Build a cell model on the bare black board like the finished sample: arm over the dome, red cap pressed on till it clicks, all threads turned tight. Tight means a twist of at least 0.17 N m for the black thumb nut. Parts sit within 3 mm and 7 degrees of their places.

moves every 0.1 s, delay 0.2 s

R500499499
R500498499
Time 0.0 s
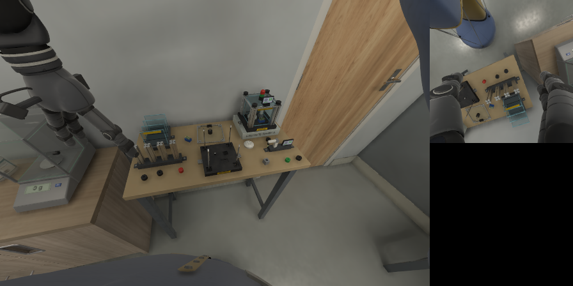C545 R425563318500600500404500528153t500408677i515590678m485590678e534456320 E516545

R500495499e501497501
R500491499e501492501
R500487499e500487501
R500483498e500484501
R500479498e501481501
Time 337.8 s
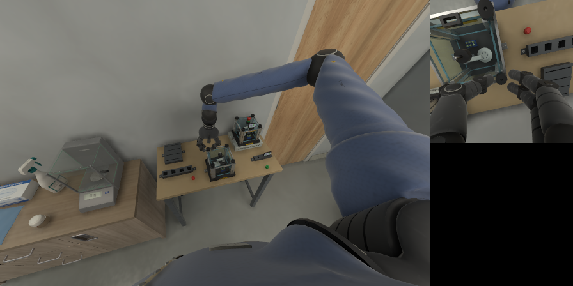C548 R487670398493600500401493484028t500473676i515524678m485524678e593549384 E486548

R498499500500451499500
R498498500500451500500e488486503
R498497500500451500500
R499499499500451500500
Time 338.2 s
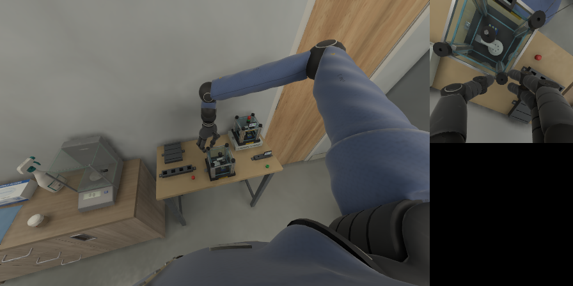C548 R487668398496600497436495423029t500473676i515524678m485524678e588541385 E486548

R499501497500452499500
R498497500501454499500
R497498499501452500500
R498498498500449500500
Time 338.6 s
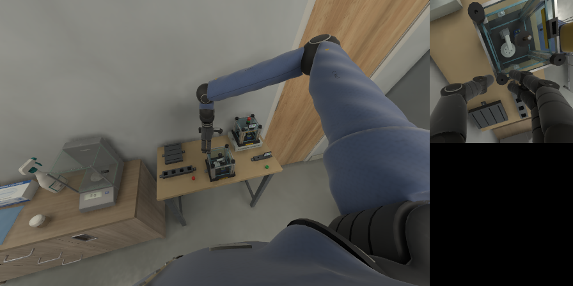C548 R487671398500600495501495400029t500473676i515524678m485524678e582538386 E486548

R499498498500448499500
R499498498500448499500
R499499497500447499500e486485500
R499498498500447500500
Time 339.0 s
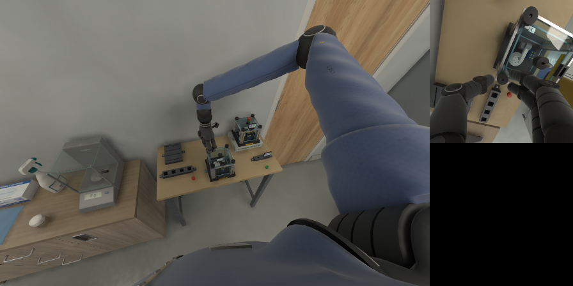C548 R486671398504600497568495427029t500473676i515524678m485524678e576533387 E486548

R499498498500448500500e488485499
R499498498500448500500
R499499497500448499500e490483498
R499498497500448500500
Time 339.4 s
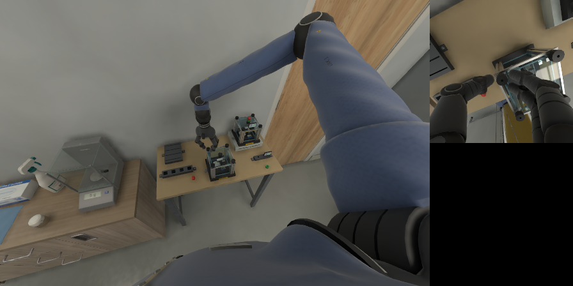C548 R486670398506600501600494495029t500473676i515524678m485524678e571525386 E486548

R500498497500449500500
R501498498500450500500e496485497
R501499498500451500500
R499498498500451500500
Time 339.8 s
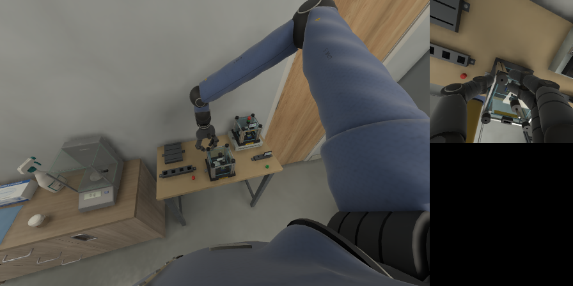C548 R486669397504600505575494565029t500473676i515524678m485524678e568517385 E486548

R500499498500467500500
R500498499501486500500
hold
hold
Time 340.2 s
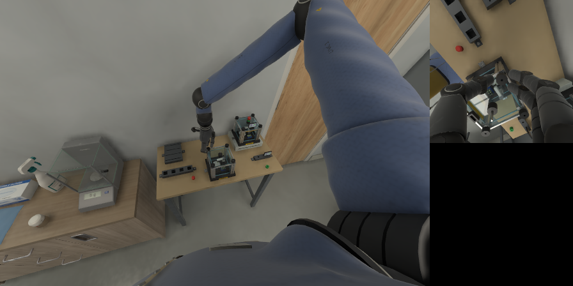C548 R487670397501600507528493596029t500473676i515524678m485524678e567513384 E486548

R499501498t500502500i500498500m500498500
R499502497t500510500i500490500m500490500e506513503
R499501497500501500500t500503499i500498499m500498499e510516503
R500500498500502500500t500511496i500491497m500491497e510516503
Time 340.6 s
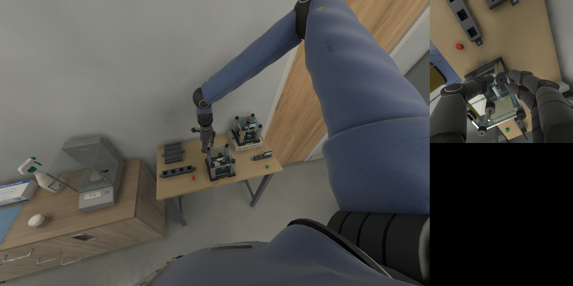C548 R486670397501600508528492596026t500475676i515523678m485523678e568515384 E486548

R500499498500503500500t500499500i500496500m500496500
R499499499500506500500t500497501i500502501m500502501
R498499499500522500500t500507498i500495499m500496499
R497499499500539500500t500519493i500488495m500488495
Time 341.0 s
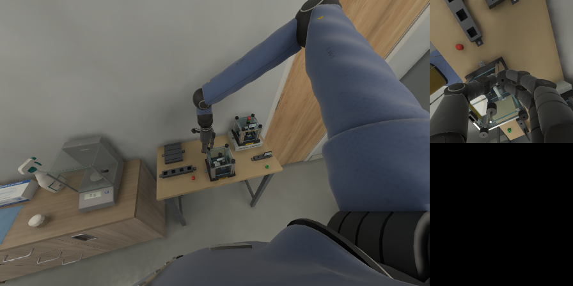C548 R486671397501600507531493595016t500479676i515518678m485518678e571519385 E486548

R497499500500548500500t500525488i500481492m500481492
R498498500500550500500e502517503
R498498501500552500500t500524489i500480492m500481492
R498498501500552500500e504516502
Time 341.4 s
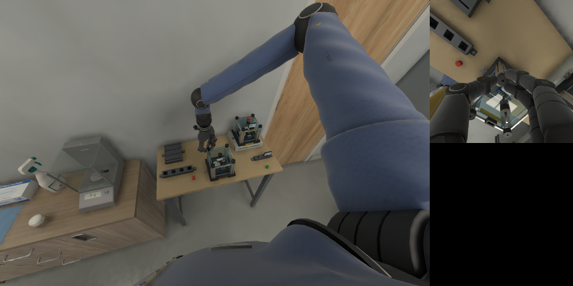C548 R486671397504600505577494564012t500482675i515516677m485516677e572525386 E486548

R498498501501552500500
R498498501501552500500
R499498501500553500500e511518501
R499498501500553501500
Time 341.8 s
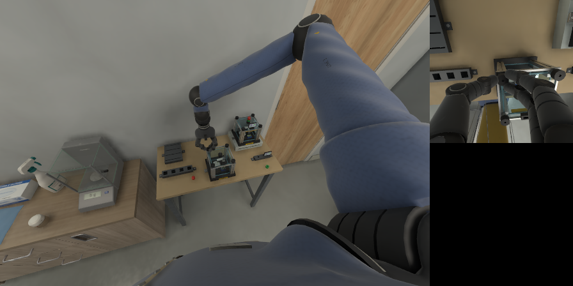C548 R486670398506600501600494493011t500483675i515517677m485516677e574531387 E486548

R500498501501550500500
R500498501501548500500e510507499
R500498500500547500500
R500498500500550501500e516512498
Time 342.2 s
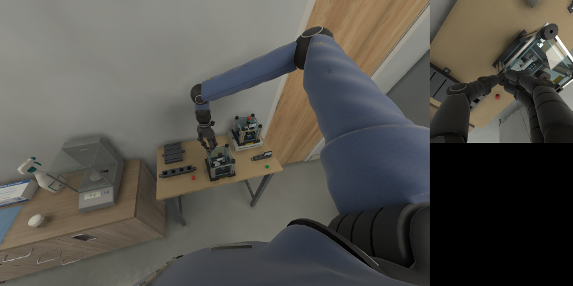C548 R486670398504600497568495427011t500483675i515517677m485516677e578537387 E486548

R500498500500551501500
R501498499500551501500
R500499499500550500500e517516498
R500499499500550500500
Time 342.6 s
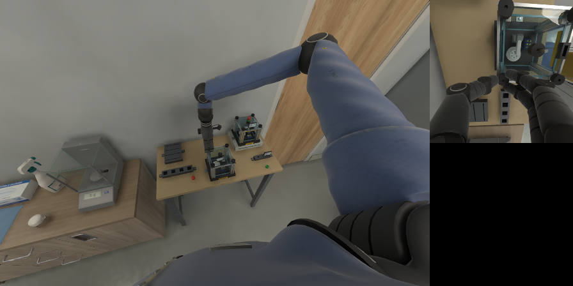C548 R486670399499600495502495400011t500483675i515517677m485516677e585543386 E486548

R500498498501550500500
R500499498501550500500e515514497
R500499498500550501500
R499498498500549501500
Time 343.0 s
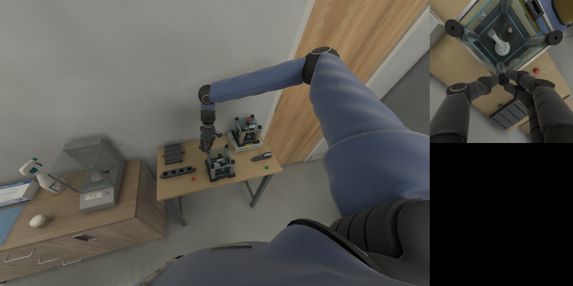C548 R487672399496600497435495424011t500483675i515517678m485516677e591550384 E486548

R499499497500548500500e507512498
R499498497500548500500t500523489i500479491m500483493
R498498497501548500500
R498499497501548500500e502510499
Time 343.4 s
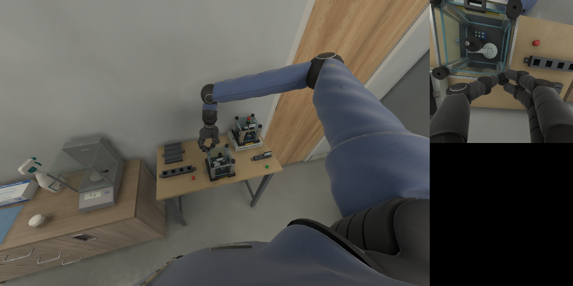C548 R487670398494600500401494486011t500483675i515517678m485515677e594553383 E486548

R498498497500547500500
R498498497500547501500
R497499498500548501500e499510500
R498498498500539500500
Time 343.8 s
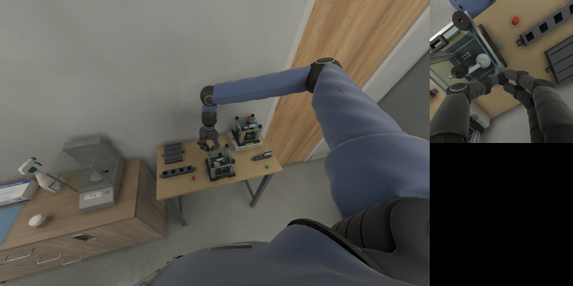C548 R487671397495600504416493553011t500482675i515516677m485515677e595558383 E486548

R498498498500520500500
R498499499501506500500
Rt500522489i500481491m500484493
hold
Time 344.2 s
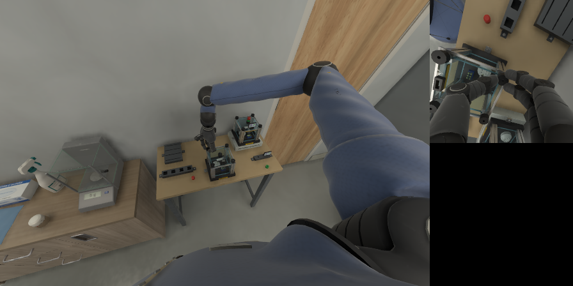C548 R487671397496600506447493584011t500482675i515516677m485515677e594559383 E486548

R499498499t500513495i500489496m500491497
R499497499t500501500i500499500m500499500e498491501
R499496499500491500500t500499500i500501500m500501500e498480503
R498496500500475500500t500498500i500502500m500502500e499479501
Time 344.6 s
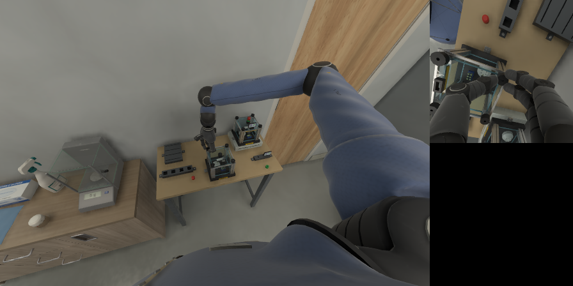C548 R487671397496600507447492585012t500482676i515517677m485516677e593558384 E486548

R498496500500462500500t500498500i500503500m500504500e502487500
R499498500500456499500t500497499i500505500m500506500e503492500
R500498501500453500500t500496499i500505500m500506500
R500499500500452500500t500496500i500504500m500504501
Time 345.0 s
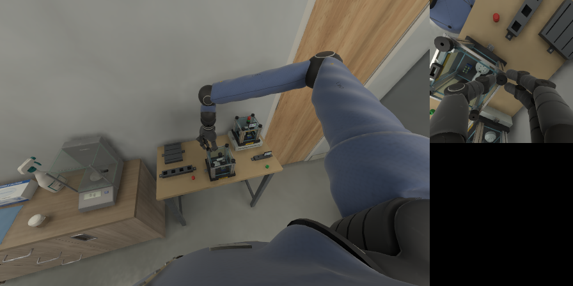C548 R487669397495600505419493558019t500477677i515519678m485519677e593550384 E486548

R500499499500452500500t500498501e500490500
R499498499500452499500m500501501
R498498500500452499500m500501500
R499500499500451499500e493491501
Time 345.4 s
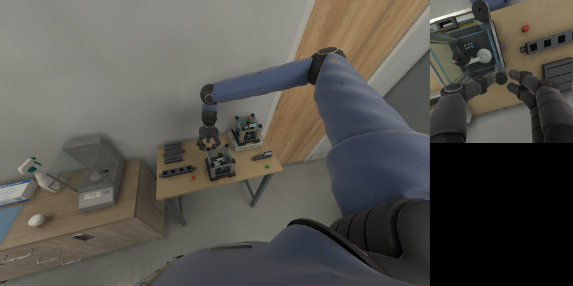C548 R487671398493600501401493492028t500473676i515524678m485524678e592547384 E486548

R499498500500452500500
R500498500500452500500e489487502
R499497500500454500500
R498498499500456500500e490495502
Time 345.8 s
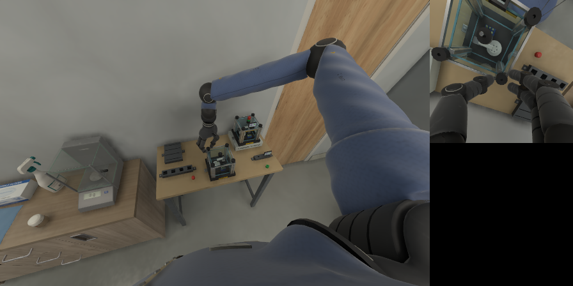C548 R487669398495600497430494429028t500474677i515524678m485524678e589540385 E486548

R498500498500454499500
R498498500501451499500
R498497499501450500500
R498499498500450500500
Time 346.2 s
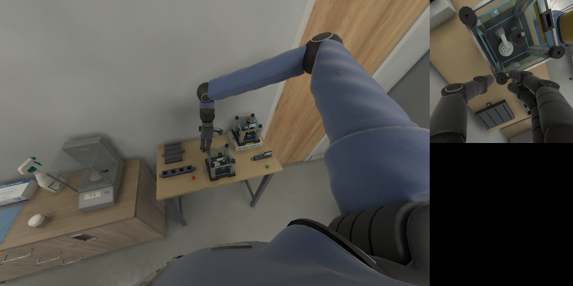C548 R486669398499600495490495401028t500474677i515524678m485524678e583537386 E486548

R498498498500449499500e481485502
R498499498500448499500
R498498498500448500500e483482500
R499499498500448500500
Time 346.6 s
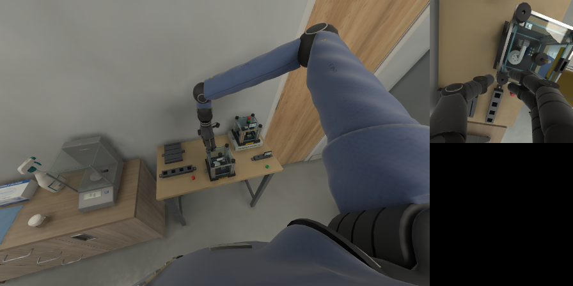C548 R486670398503600496561495421028t500474677i515524678m485525678e576531386 E486548

R499497498501447500500
R500498497501447499500e487484499
R499498497500447499500
R500499498500447499500e490484498
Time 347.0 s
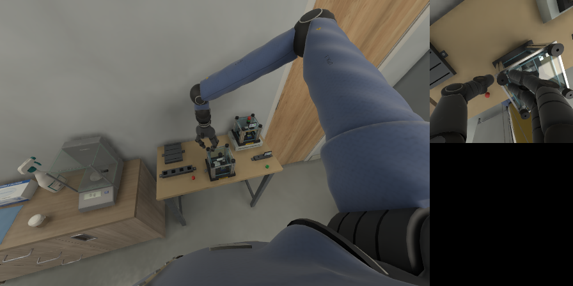C548 R486669398505600500599495485028t500474677i515524678m485525678e570523386 E486548

R500499498500448500500
R500498497500448500500
R500498498500449500500e495484496
R501498498500450500500
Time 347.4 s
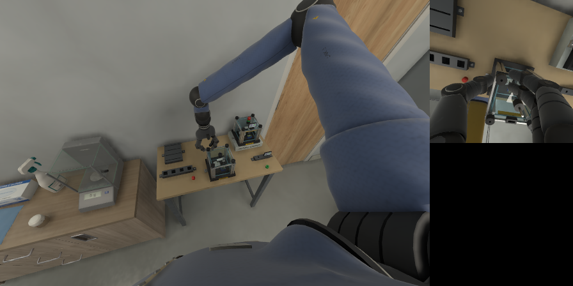C548 R486670397505600505581493558028t500474677i515524678m485525678e567516385 E486548

R501498498500458499500
R500498498500476500500
R499499499500492500500
hold
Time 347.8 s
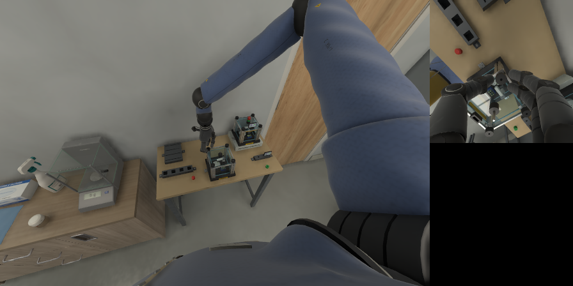C548 R487669397502600507529492596028t500474677i515524678m485525678e565510383 E486548

R499499499
R499499498t500507500i500494500m500493500
R499501497t500502500i500499500m500499500e505511503
R499502496500501500500t500510497i500493498m500493498e509516504
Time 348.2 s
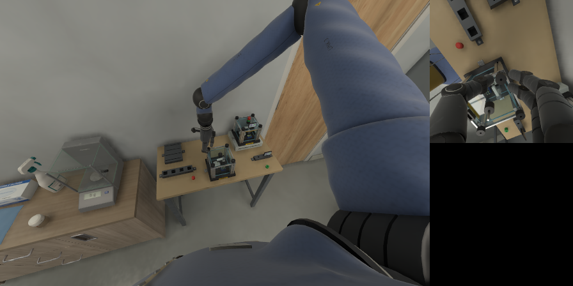C548 R486670397501600507526493596028t500474677i515524678m485524678e565510383 E486548

R499501497500502500500t500519492i500485495m500485495e510514503
R499500499500502500500t500527488i500479492m500479492e508511502
R499498499500502500500t500523489e505507501
R499498499500510500500t500524488m500482493e503508502
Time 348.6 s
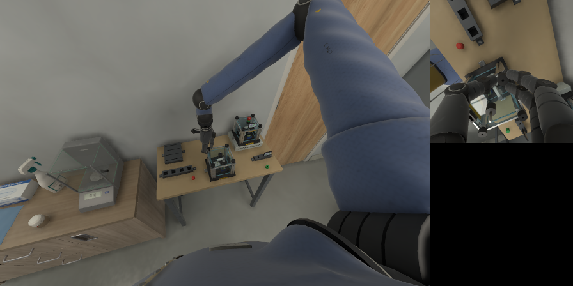C548 R486671397501600507528493596013t500482675i515517676m485517677e568515384 E486548

R498499499500528500500t500523489
R497499500500544500500
R497499500501550500500e502515503
R497499500501551500500
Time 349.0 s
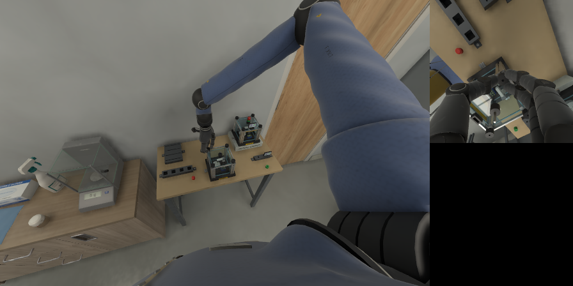C548 R486671397503600506553493585011t500483675i515516676m485517677e569520386 E486548

R498498501500551500500
R498499501500552501500
R498499501500552501500e509517502
R499499501500552500500
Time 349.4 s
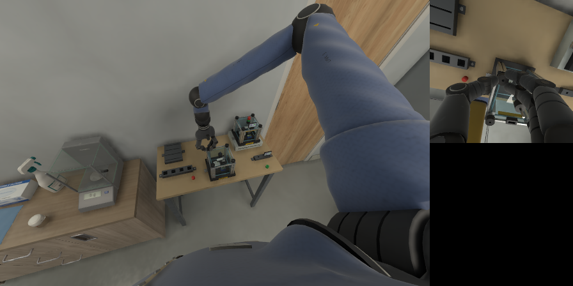C548 R486670397506600502596494526011t500483675i515516676m485517677e572526387 E486548

R499499501500554500500
R499499501501554500500
R499499500501554500500e516518500
R500499500500553501500
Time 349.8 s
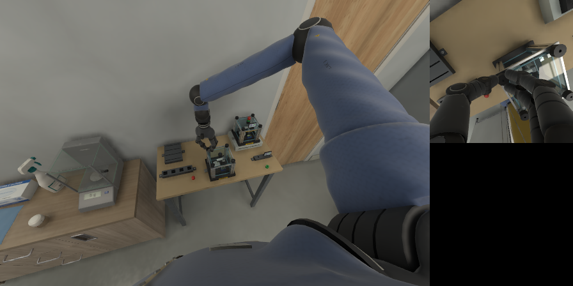C548 R486670398505600498587495451011t500483675i515516676m485517677e576534387 E486548

R500499500500550501500e515512498
R500499499500548500500e510507499
R499499499500548500500
R499499499500550501500
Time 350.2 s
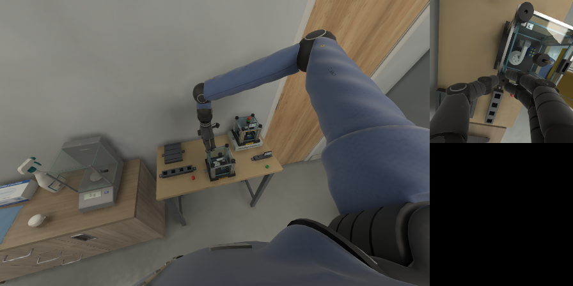C548 R486670399501600495529495405011t500483675i515517676m485517677e581537386 E486548

R500499498501550501500i500481493m500481492e519517496
R500499498501549500500
R499499498500548500500
R498499498500549501500e514515497
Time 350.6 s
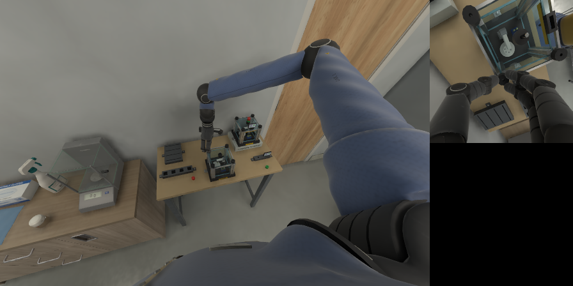C548 R487669399497600496459495409011t500484675i515517677m485517677e588543385 E486548

R499500498500549501500
R498500497500549501500
R498499497500548500500e507512498
R498500498501547500500
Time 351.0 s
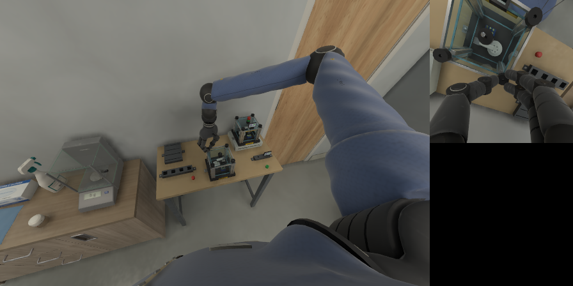C548 R487671398494600499409494459011t500483675i515516677m485516677e593550384 E486548

R498499497501547500500e503509499
R498499497500547501500
R497500498500547501500
R497499498500547500500e499510500
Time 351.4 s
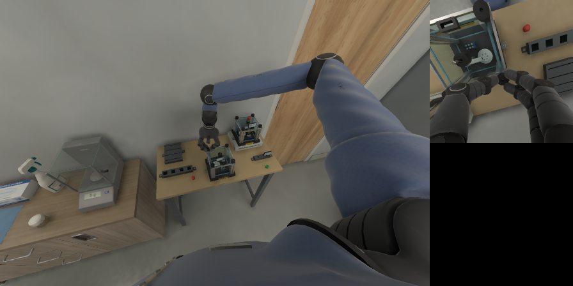C548 R487671398494600503404493526010t500483675i515516677m485516677e594554384 E486548

R497499498501546500500
R497500498501542500500e496507501
R498500498500526500500
R498499499500509500500
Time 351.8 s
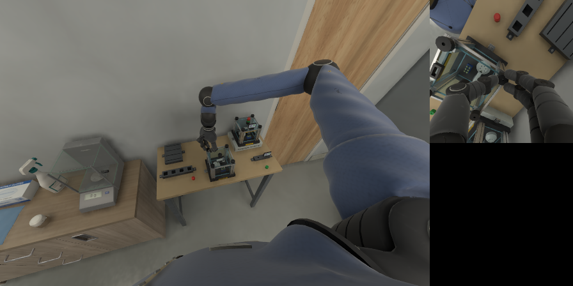C548 R487672397496600506442493581010t500483675i515515677m485516677e593559384 E486548

hold
hold
Rt500517493i500488495m500488495e501496500
R498498499500497500500t500505498i500496499m500496499e499487501
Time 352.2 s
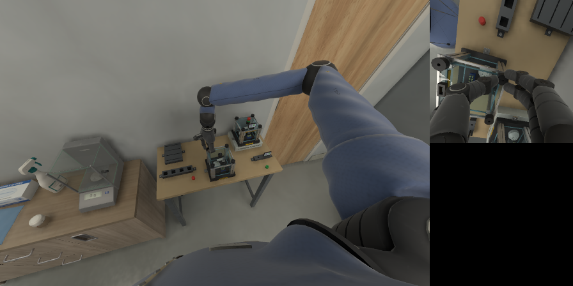C548 R487671397497600507455493589010t500483675i515515677m485516677e592558384 E486548

R498497500500483500500t500499500i500501500m500501500e499481501
R498497500500467500500t500498500i500502500m500502500
R498496500501457500500t500498500i500503500m500503500e503487499
R500498500501453500500t500498499i500504500m500504500
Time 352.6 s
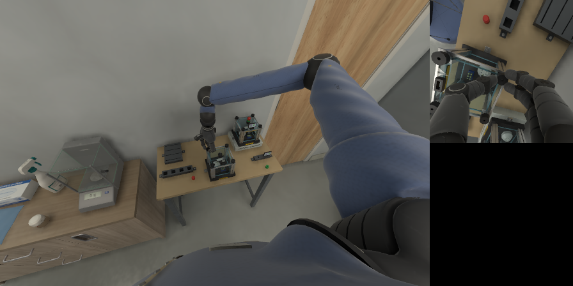C548 R487670397496600506436493576015t500479676i515516677m485517677e592552384 E486548

R500498500500452500500
R500499500500452499500e500492500
R499498500500452499500
R498498500500452500500i500502500m500501500e496489500
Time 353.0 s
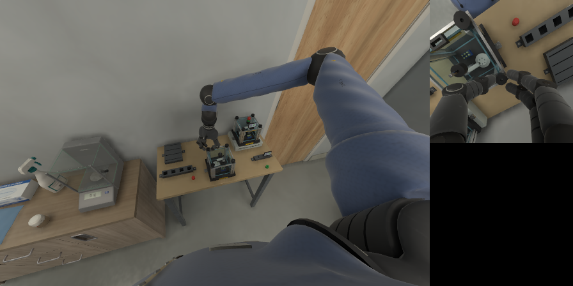C548 R487670398494600503402493518021t500477675i515520677m485521677e592548384 E486548

R499499499500453500500t500499501i500503501m500502501
R500498500500454500500t500499501m500503501
R499497500500455500500t500499501
R499499499500455499500i500501500
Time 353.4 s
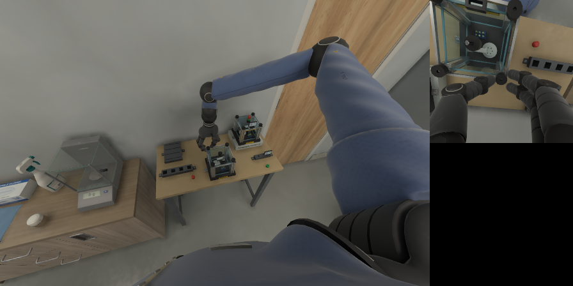C548 R487667398494600499414494450024t500476676i515522678m485522678e591541384 E486548

R498499500500453499500t500499500i500502500m500501500
R498498499500460499500
R499499499500479500500t500499500m500501500
R499498499500494500500
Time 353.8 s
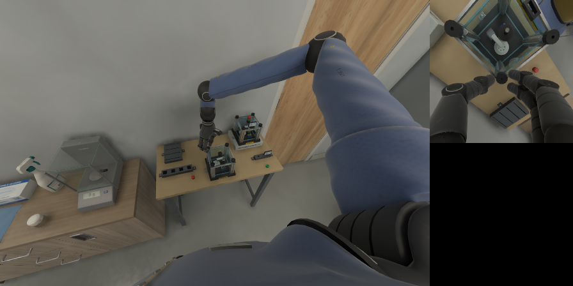C548 R486668398497600496461495408027t500475676i515524678m485524678e586537385 E486548

hold
hold
hold
R499499498
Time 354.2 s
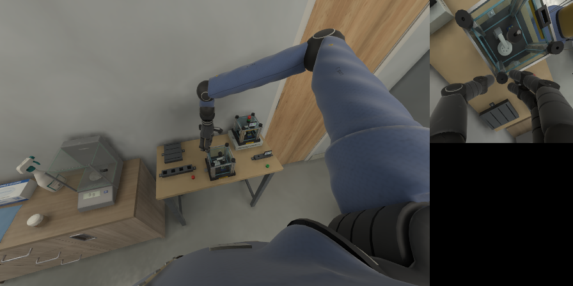C548 R486668398497600495466495406028t500475676i515525678m485524678e586537385 E486548

hold
R500500499t500506500i500493500m500493500
R500501500t500501500i500499500m500499500
R499502500t500509497i500492498m500492498
R499501499500501499500t500504500i500495500m500495500
R499500498500502499500t500502501i500500501m500496500
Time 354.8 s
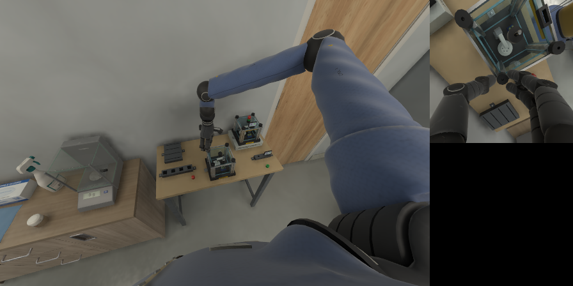C548 R487668399497600495465495406020t500479675i515521678m485521678e586537385 E486548

R499499498500503500500t500496502i500502501m500497501
Rt500507497i500493497m500495498
R500499499500502500500t500518492i500485494m500489495
R500499499500511500500t500517493i500487495m500489495
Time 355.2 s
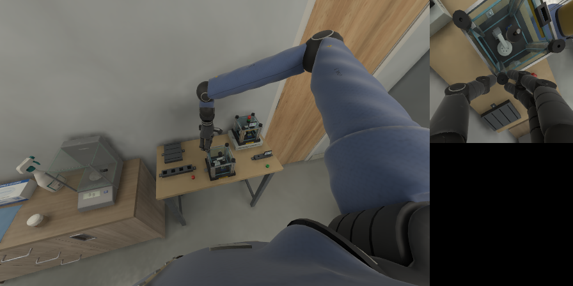C548 R487669398497600495463494407016t500479676i515520678m485516678e586538385 E486548

R500498498500530500500t500515494i500488496
R501498498501545500500t500515493i500487495m500489495e512512498
R501498497501549500500t500517493i500486495m500488495
R501498497500549500500t500520490i500483493m500484493
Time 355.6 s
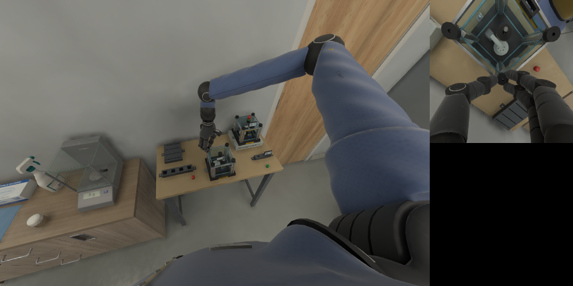C548 R487669398496600497431494428013t500482675i515518677m485515677e589542385 E486548

R501498497500549500500t500522490i500482493e511515497
R501498497500548500500t500523489m500484493
R500498496500549500500t500522490
R500498496500549500500t500521490
